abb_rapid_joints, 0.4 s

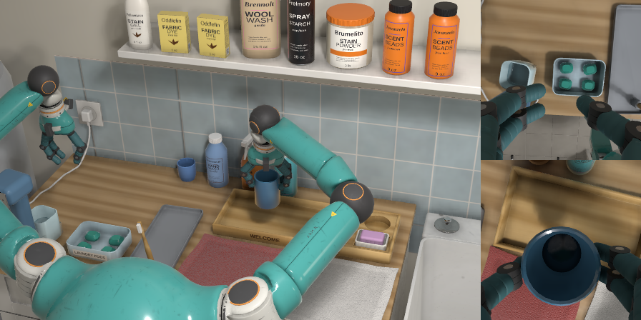R joints 120 57 -66 89 -88 92 -47, 588 -112 178, 29 9 -95, 29 -96 0, 58, tips 0 -39 146, 12 37 147, -12 36 147. L joints 122 96 -58 101 -69 114 -50, 436 363 274, 15 0 -99, 0 -100 0, 31, tips 0 25 145, 12 -23 146, -12 -24 147. Torso joints 407. Base. Camera -925 -591 1258, 79 29 -54, 31 -95 -5
T_ROB_R: MoveAbsJ [119.6,57.5,-66.0,89.5,-87.9,91.9,-46.8], vmax, fine, tool0;
T_ROB_R: g_MoveTo 58.2;
T_ROB_R: Set_thumb [0.0,-38.7,145.7];
T_ROB_R: Set_index [11.5,37.1,146.8];
T_ROB_R: Set_middle [-11.5,36.2,146.5];
T_ROB_L: MoveAbsJ [121.8,95.8,-57.7,101.0,-69.5,113.8,-50.3], vmax, fine, tool0;
T_ROB_L: g_MoveTo 31.1;
T_ROB_L: Set_thumb [0.0,24.7,145.5];
T_ROB_L: Set_index [11.5,-23.4,146.5];
T_ROB_L: Set_middle [-11.5,-23.7,146.6];
Set_torso [406.8];
Set_base [0.0,0.0,0.0];

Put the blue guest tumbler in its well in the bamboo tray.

T_ROB_R: MoveAbsJ [116.1,69.4,-63.1,88.3,-84.3,92.8,-63.8], vmax, fine, tool0;
T_ROB_R: g_MoveTo 43.2;
T_ROB_R: Set_thumb [0.0,-30.0,144.7];
T_ROB_R: Set_index [11.5,29.3,145.7];
T_ROB_R: Set_middle [-11.5,30.1,145.5];
T_ROB_L: MoveAbsJ [121.8,95.8,-57.6,101.0,-69.5,113.9,-50.2], vmax, fine, tool0;
T_ROB_L: g_MoveTo 31.7;
T_ROB_L: Set_thumb [0.0,25.0,145.6];
T_ROB_L: Set_index [11.5,-23.8,146.6];
T_ROB_L: Set_middle [-11.5,-24.2,146.5];
